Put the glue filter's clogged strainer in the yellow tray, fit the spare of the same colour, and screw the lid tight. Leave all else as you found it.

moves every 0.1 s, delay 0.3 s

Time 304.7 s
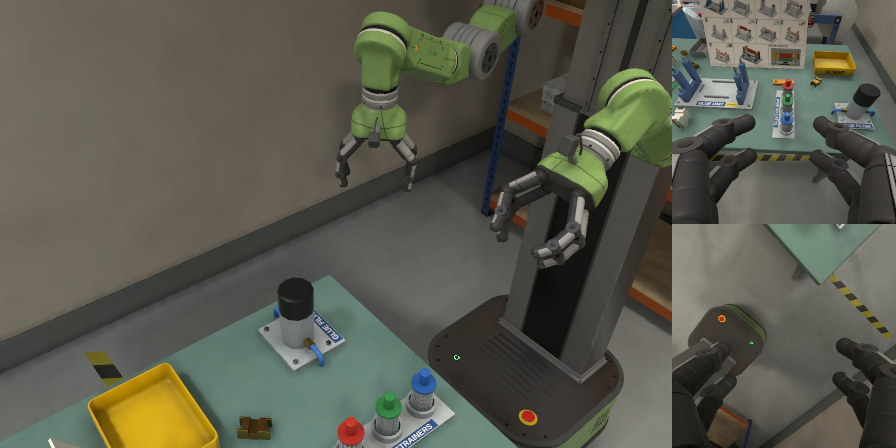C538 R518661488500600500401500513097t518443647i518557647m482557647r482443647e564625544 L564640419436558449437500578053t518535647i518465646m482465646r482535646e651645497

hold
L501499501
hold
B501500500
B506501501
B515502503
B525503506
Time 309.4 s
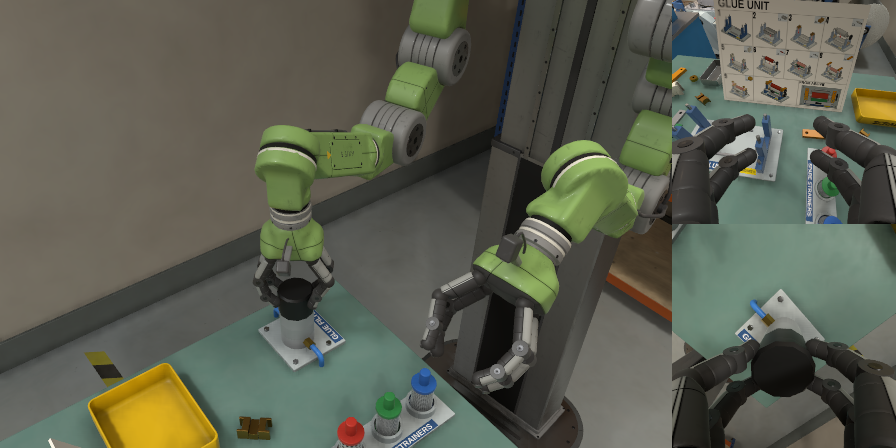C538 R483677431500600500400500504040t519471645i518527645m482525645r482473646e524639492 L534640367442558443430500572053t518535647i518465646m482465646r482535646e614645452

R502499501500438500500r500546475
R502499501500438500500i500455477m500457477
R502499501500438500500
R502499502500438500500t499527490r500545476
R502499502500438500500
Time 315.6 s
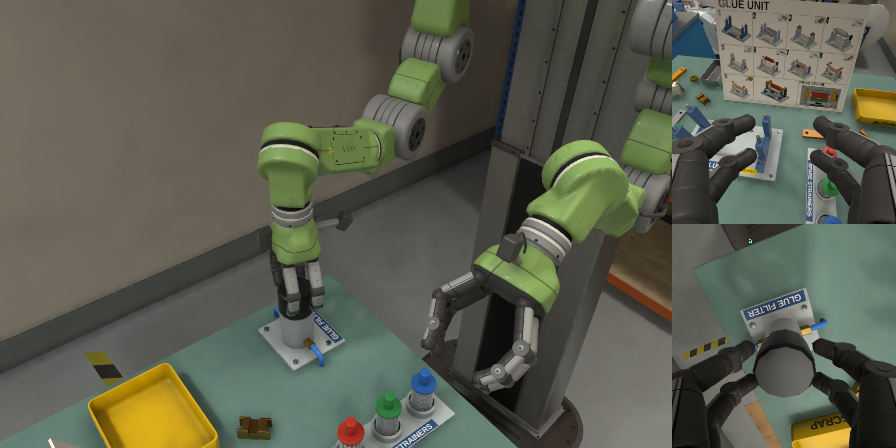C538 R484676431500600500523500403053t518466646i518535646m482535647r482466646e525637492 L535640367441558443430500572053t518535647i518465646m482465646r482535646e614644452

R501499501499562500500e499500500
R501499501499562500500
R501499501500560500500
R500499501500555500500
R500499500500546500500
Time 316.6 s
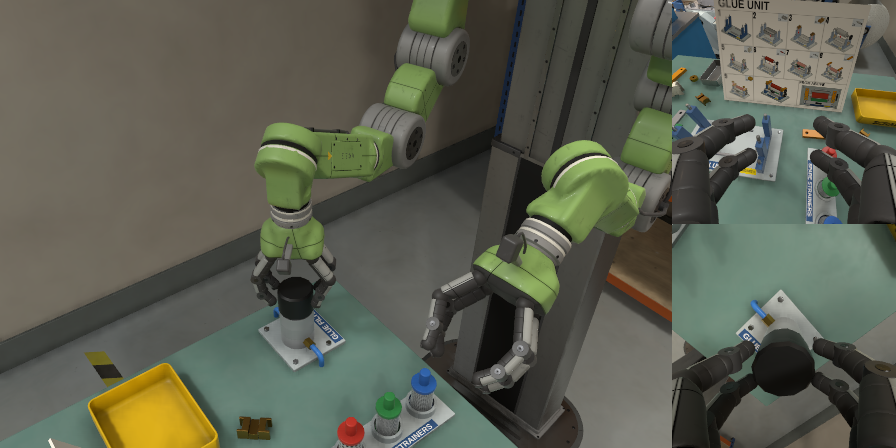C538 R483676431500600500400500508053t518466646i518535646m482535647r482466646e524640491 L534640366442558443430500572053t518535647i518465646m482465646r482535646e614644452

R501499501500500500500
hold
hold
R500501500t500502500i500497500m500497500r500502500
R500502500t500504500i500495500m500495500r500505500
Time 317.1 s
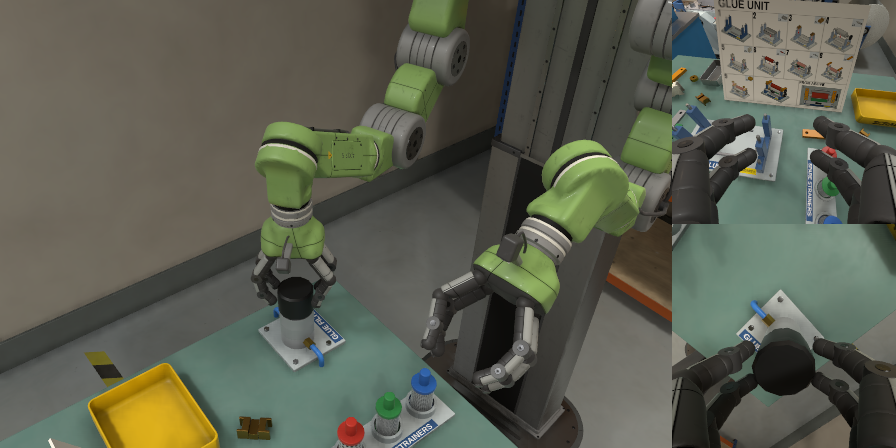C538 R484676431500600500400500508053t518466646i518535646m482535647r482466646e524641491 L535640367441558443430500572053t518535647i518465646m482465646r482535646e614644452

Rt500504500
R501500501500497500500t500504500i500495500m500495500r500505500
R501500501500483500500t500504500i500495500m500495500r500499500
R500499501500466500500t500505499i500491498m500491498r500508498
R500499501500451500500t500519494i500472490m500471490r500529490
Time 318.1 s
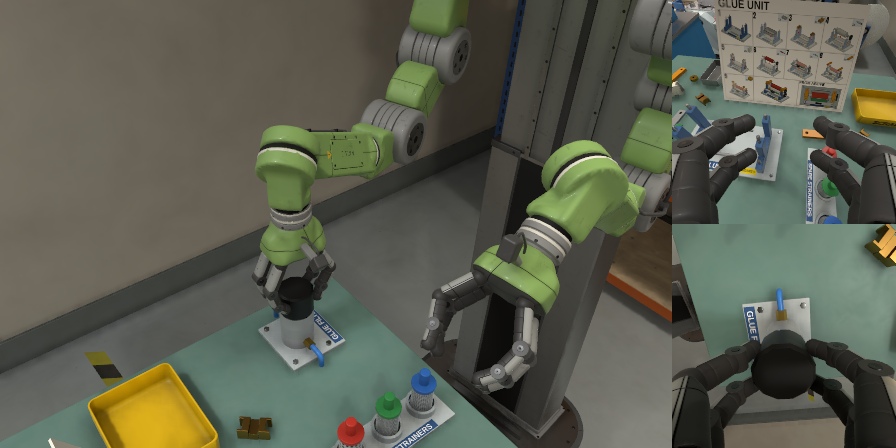C538 R483677431500600500422500437039t519473646i518527646m482527646r482473646e524639492 L535640366441558443430500572053t518535647i518465646m482465646r482535646e614644452

R501499501500439500500t499526490i500462483m500462482r500537483
R501499501500439500500t499525490i500463484m500463483r500536484
R501499501500439500500t499524491i500464485m500463484r500536485
R501499501500439500500m500464484
R501499501500439500500
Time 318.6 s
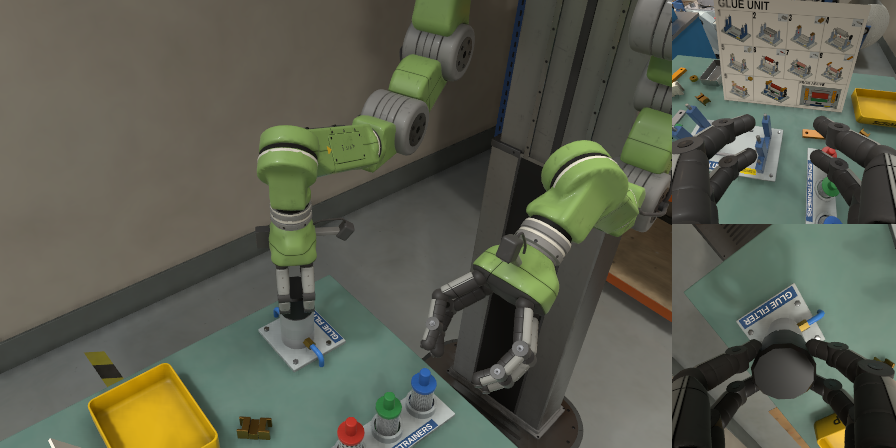C538 R483677431500600500522500403039t519473646i518528646m482527646r482473646e525635493 L534640366441558443430500572053t518535647i518465646m482465646r482535646e614644452

R501499501500439500500
R501499501500439500500
R501499501500439500500
R500499501500438501500
R500499501500438501500r501535485
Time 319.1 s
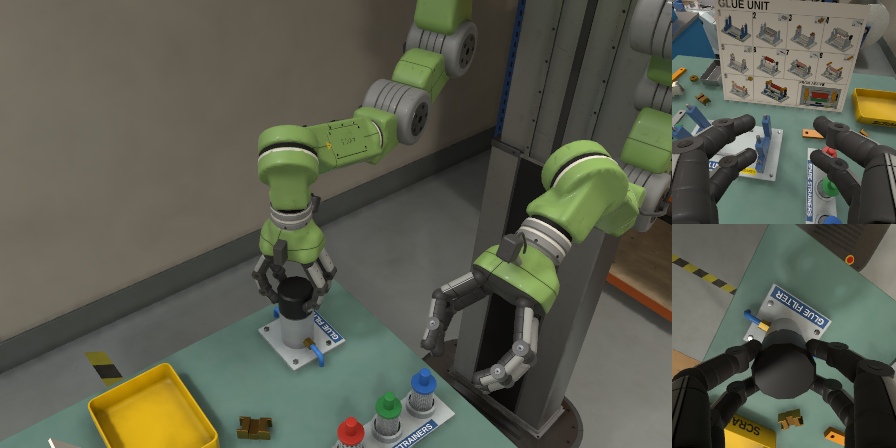C538 R484677431500600500597500477039t519473646i518528646m482527646r482473646e525630493 L535640367441558443430500572053t518535647i518465646m482465646r482535646e614644452

R500499501500439500500
R500499501500439500500
R500499501500439500500
R500499501500439500500
R500499501500439500500
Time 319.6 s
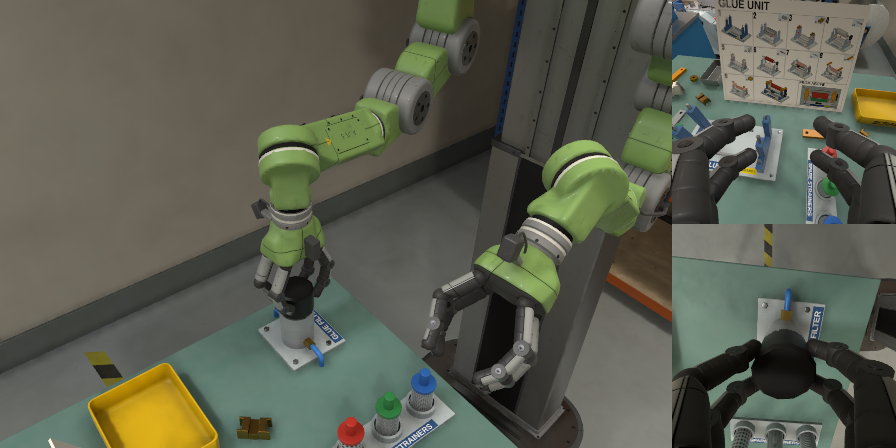C538 R484677431500600500564500577039t519473646i518528646m482527646r482473646e526626494 L535640367441558443430500572053t518535647i518465646m482465646r482535646e614644452

R500499501499439501500
R500499501499439501500e501498501
R500499501500438500500
R500499501500438500500e499498499
R500499501500440500500
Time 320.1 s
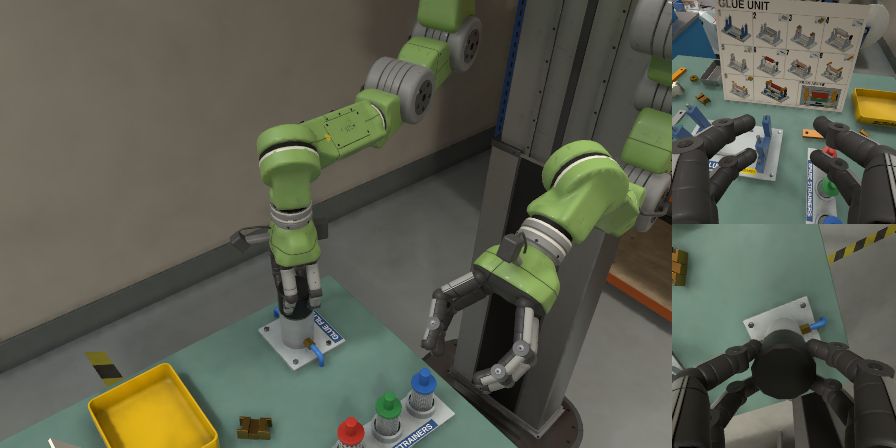C538 R484677431500600500459500591039t519473646i518528646m482527646r482473646e526621495 L535640367441558443430500572053t518535647i518465646m482465646r482535646e614644452

R500499501500445501500i501465485m501464484r501535485
R500499501500454500500e500497500
R500499501500472500500i501465485m501464484r501535485
Ri501464485m501464484r501535485
Ri501464485m501464484r501535485
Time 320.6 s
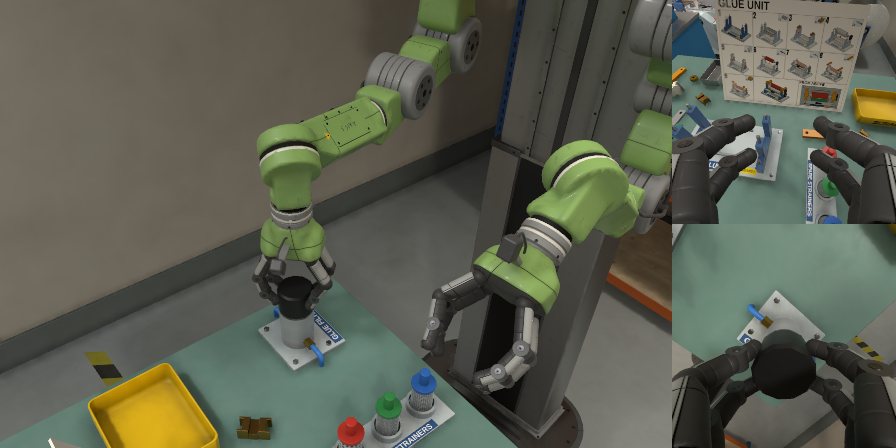C538 R484677431500600500400500510039t519473646i518528646m482527646r482473646e526619495 L535640367441558443430500572053t518535647i518465646m482465646r482535646e614644452

Ri501464485m501464484r501535485
Rt499518494i501472490m501472490r501527490
R501498501t500506499i500490498m500490498r500510498
Rt500499500i500501500m500501500r500500501
R501498501t500499500i500501500m500501500r500499500
Rt500499500i500501500m500501500r500499500
Rt500498500i500501500m500501500r500499500
R500498501500503500500t500496500i500504500m500505500r500496500
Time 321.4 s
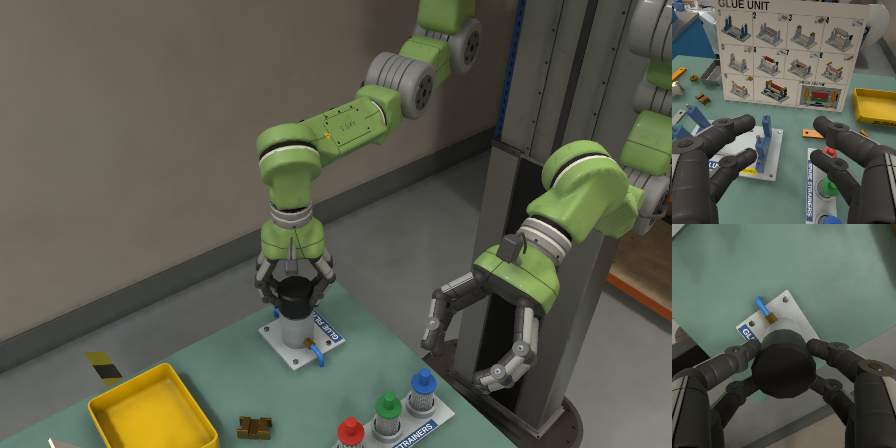C538 R484676431500600500400500494043t519471646i518530646m482529647r482471647e526619495 L534640366442558443430500572053t518535647i518465646m482465646r482535646e614645452

R500498501500517500500t499495500i500505500m500506500r500495500
R501499501500534500500t499497500m500504500
R501500501499548500500i500502500
R501500500499556500500
R500499501500560500500
R501499501500561500500
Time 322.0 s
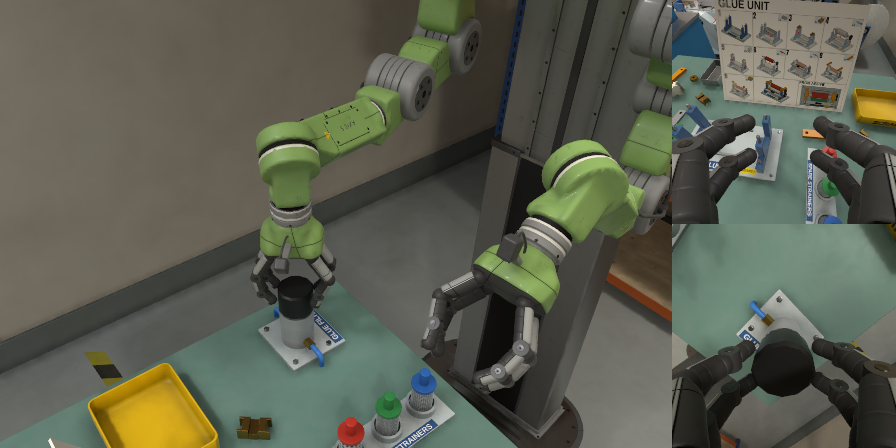C538 R483676431500600500402500518053t519465646i518535646m482535647r482466646e526620495 L535640367441558443430500572053t518535647i518465646m482465646r482535646e614645452

R501500501500562500500
R501500501500561500500
R500499501500561500500
R500499501500561500500
R500499501500561500500
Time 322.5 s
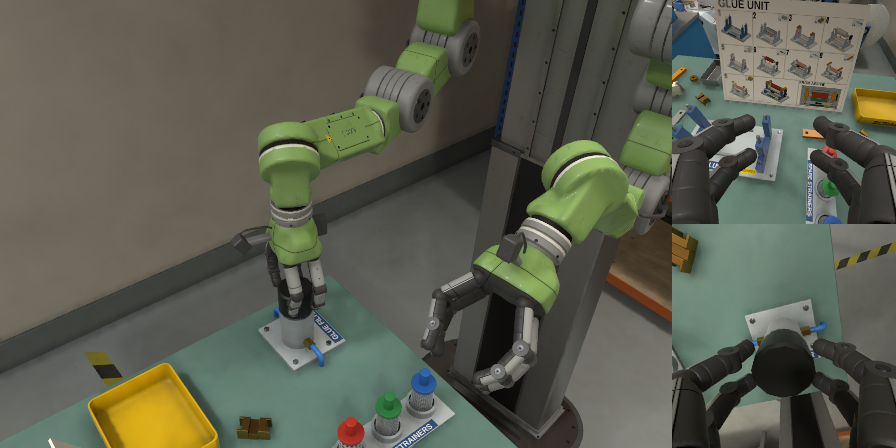C538 R484676431500600500469500595054t518465646i518535646m482535647r482465646e526625494 L535640367441558443430500572053t518535647i518465646m482465646r482535646e614645452

R501499501500561500500
R501500501500561500500
R501500500500561500500
R501500500500561500500
R500499501499561500500
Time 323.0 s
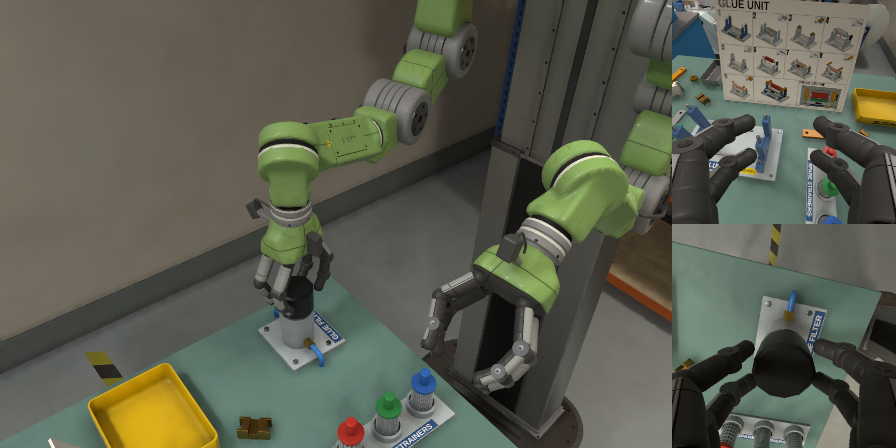C538 R483676431500600500571500570054t518465646i518535646m482535647r482465646e525631493 L535640367441558443430500572053t518535647i518465646m482465646r482535646e614645452

R500499501499561500500
R501499501500561499500e498504498
R501500501500561499500
R500500501500561500500e499501498
R500500501500561500500e500499499
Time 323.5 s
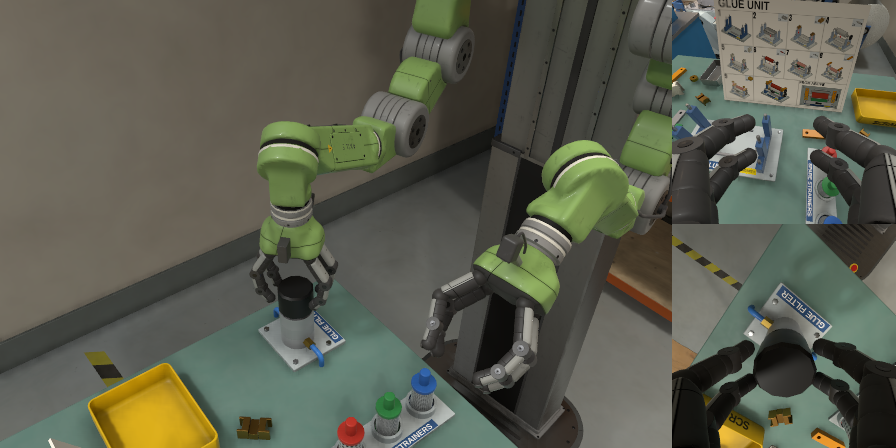C538 R483676431499600499594500467054t518465646i518535646m482535647r482465646e525636492 L535640366441558443430500572053t518535647i518465646m482465646r482535646e614645452

R501499501500561500500e500498499
R501500501500562500500e500500499
R501499501499561500500e500501499
R501499501499561500500e500500499
R500499501500561500500e500500499
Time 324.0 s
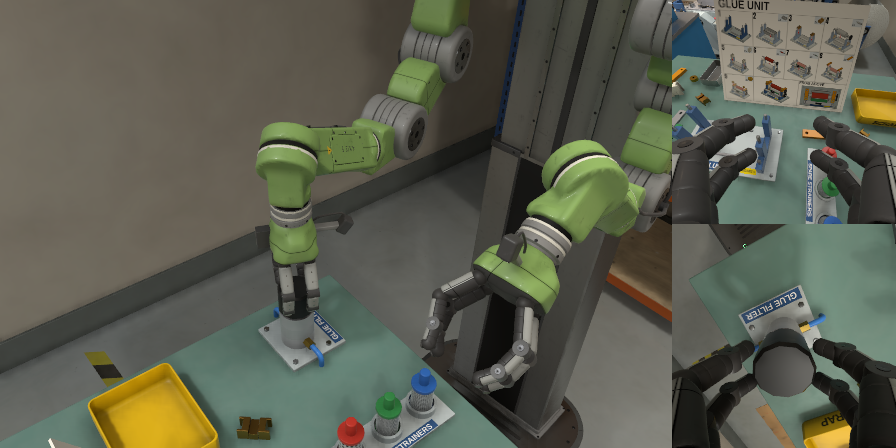C538 R483676431500600500512500401054t518465646i518535646m482535647r482465646e524637492 L535640367441558443430500572053t518535647i518465646m482465646r482535646e614644452

R500499501500561500500e499500499
R501500501499560500500
R501499501499555500500
R500499501500547500500
R500499501500528500500
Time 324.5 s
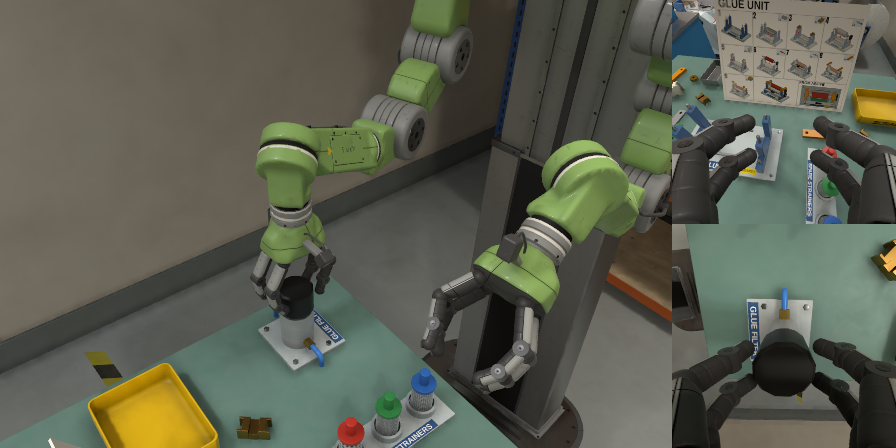C538 R483676431500600500416500445054t518465646i518535646m482535647r482465646e524637492 L535640367441558443430500572053t518535647i518465646m482465646r482535646e614644452

R501500501500510500500
R501500501
R501499501500500500500
Rt500502500i500498500m500497500r500503500
R501500501t500504500i500495500m500495500r500505500
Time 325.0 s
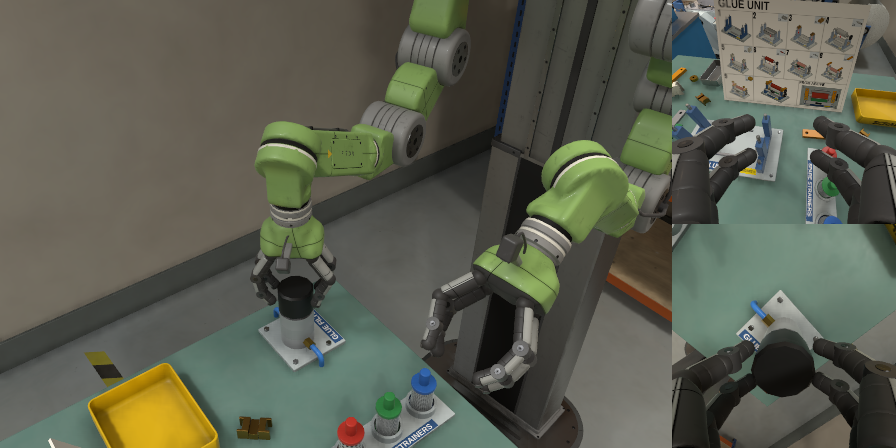C538 R483676431500600500400500508054t518465646i518535646m482535647r482465646e524640491 L535640366441558443430500572053t518535647i518465646m482465646r482535646e614644452

R500501500m500495500
R500501500t500504500i500495500m500495500r500505500
R500500501500497500500t500504500i500495500m500495500r500505500
R501499501500483500500t500500501i500499500m500499500r500501500
R501500501500467500500t500513497i500480495m500479494r500521494
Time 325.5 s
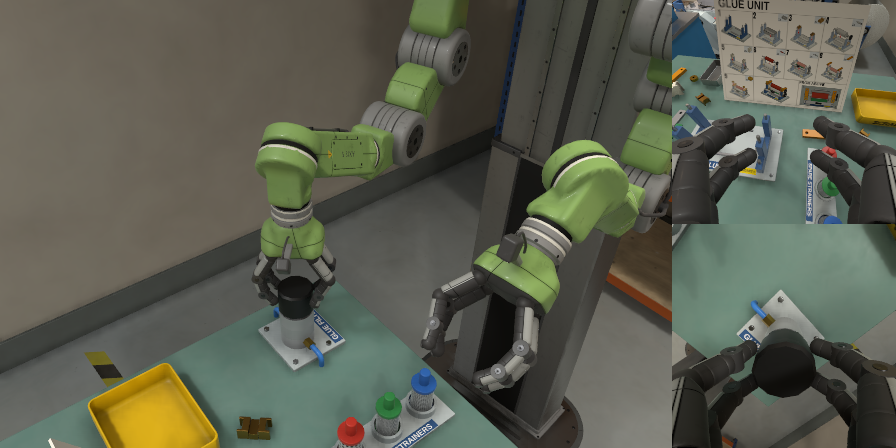C538 R484676431500600500400500508047t518468646i518532646m482531647r482469646e524640491 L535640367441558443430500572053t518535647i518465646m482465646r482535646e614644452

R500500501500453500500t500527490i500461484m500461483r500539483
R500499501500445500500t500536483i500451473m500450472r500550473
R501499501500441500500t499532486i500455476m500454476r500546476
R501499501500441500500t499529487i500458479m500458479r500543479
R501499501500441500500t499527489i500461481m500460481r500540481
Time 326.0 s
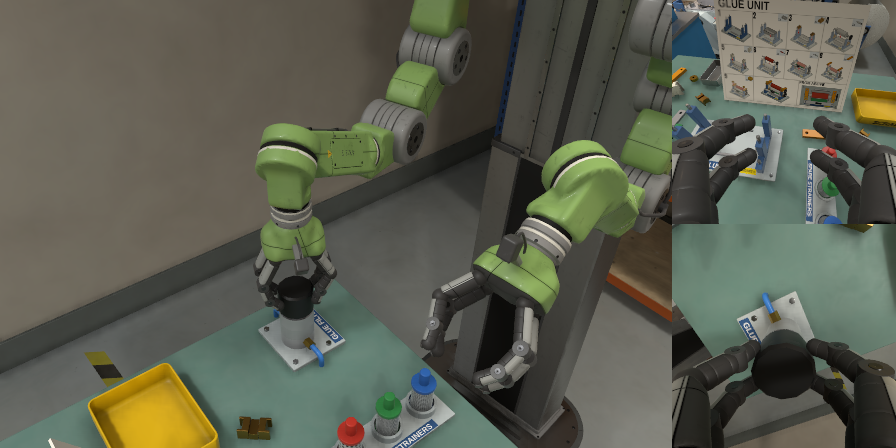C538 R483676431500600500406500467040t519472646i518528646m482528646r482471646e524638491 L535640367441558443430500572053t518535647i518465646m482465646r482535646e614644452

R501499501500441500500t499526490i500462483m500462483r500538483
R501499501500441500500t499525490i500463483m500463483
R501499501500441500500t499525491i500463484r500537484
R500499501500441500500t499524491i500464484m500464484
R500499501500441500500
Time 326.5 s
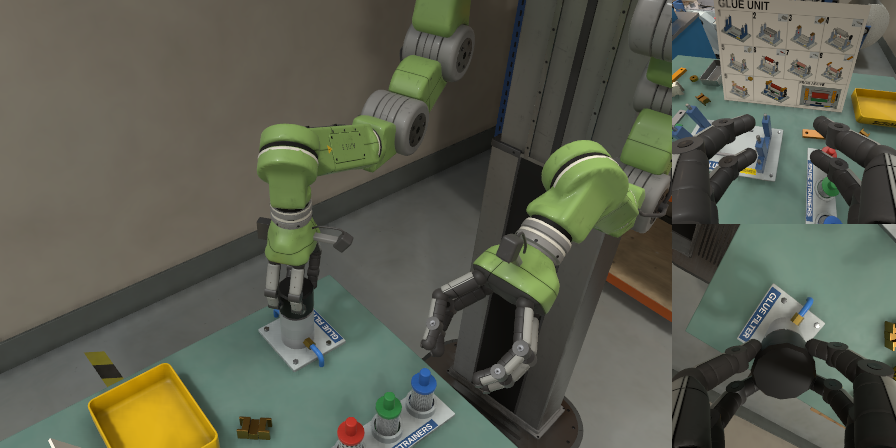C538 R483676431500600500484500401039t520473646i518528646m482527646r482472646e525634493 L535640367441558443430500572053t518535647i518465646m482465646r482535646e614644452

R500499501500441500500
R500499501500441500500
R500499501500441501500
R500499501500440501500
R500499501500440500500m501464484r501536484
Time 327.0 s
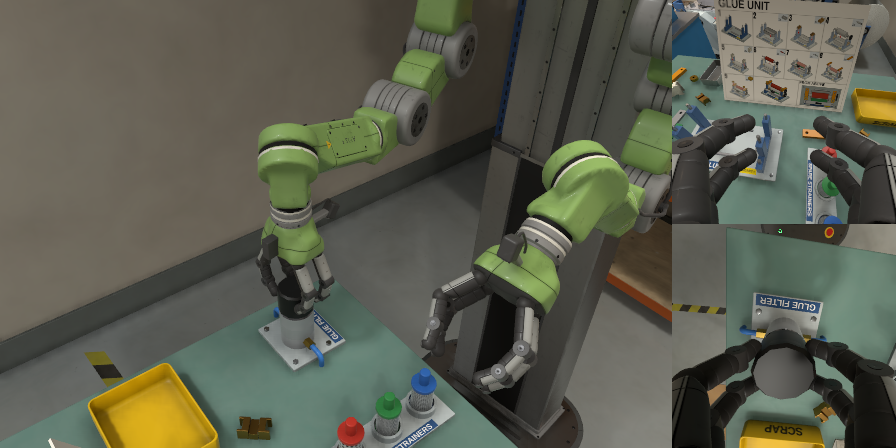C538 R484676431500600500579500439039t520472646i518528646m482527646r482472646e525630493 L535640367441558443430500572053t518535647i518465646m482465646r482535646e614644452

R500499501500441500500
R500499501500441501500
R500499501500441501500
R500499501500441500500
R500499501500441500500e501487501 Le500501500
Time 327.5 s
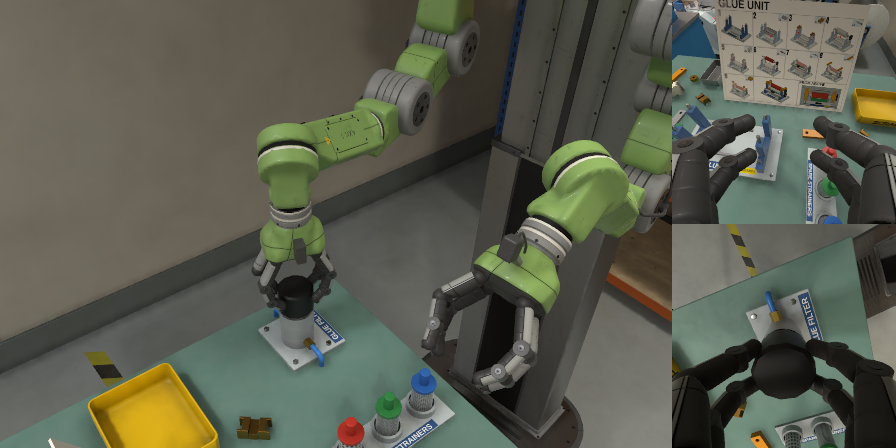C538 R484676431500600500591500541039t520473646i518528646m482527646r482472646e526625494 L535640367441558443430500572053t518535647i518465646m482465646r482535646e614644452

R500499501500441501500e501493501
R500499501500441501500
R500499501500441500500e500500500
R500499500500441500500
R500498501500440500500e500500500
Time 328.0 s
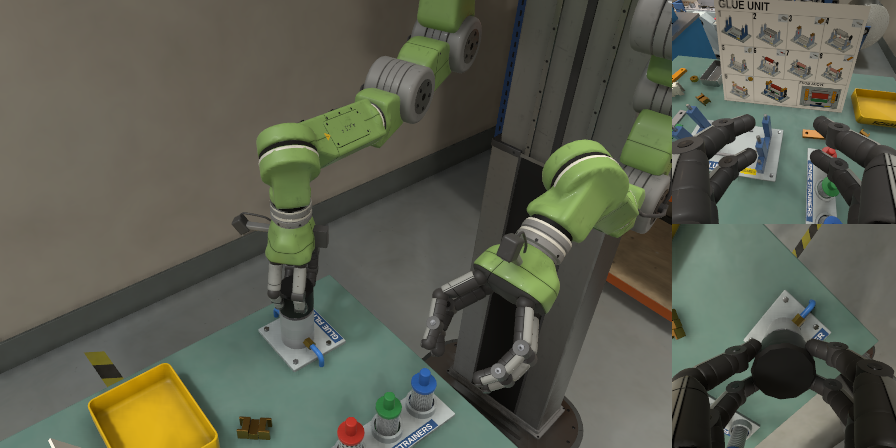C538 R484676431500600500508500600039t520473646i518528646m482527646r482472646e526621495 L535640366441557443430500572053t518535647i518465646m482465646r482535646e614644452

R500497501500441500500 Le500499500
R500496500500447500500i501464484m501464484r501536484e500501500 Le500497500
R501496500499456500500i501464484m501464484r501537484e500502500
R501495501499473500500i501464484m501464484r501537484
R500496501500489500500i501464484m501464484r501536484
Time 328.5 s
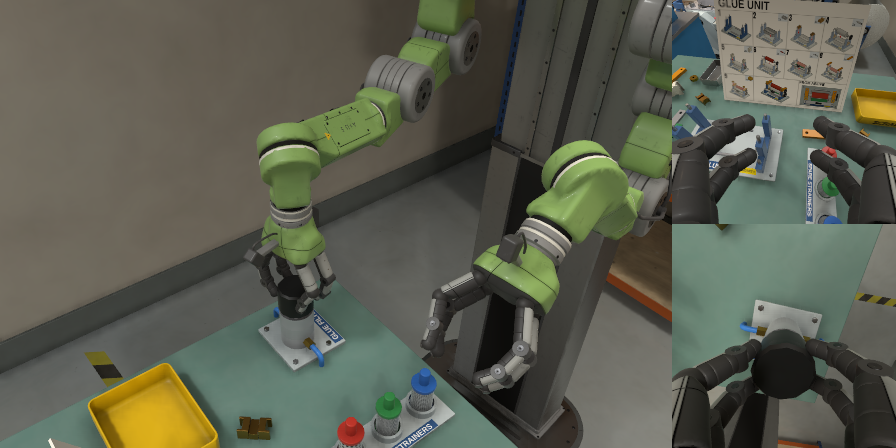C538 R483676431500600500416500554039t520472646i518528646m482527646r482472646e526619495 L535640367442558443430500572053t518535647i518465646m482465646r482535646e614645452

R501500501500498500500i501464484m501464484r501536484
Ri501464484m501464484r501536484
Ri502464484m502464484r502536484
R500496501t498524491i502464484m502464484r502536484
R500483501i502464484m502464484r502536484
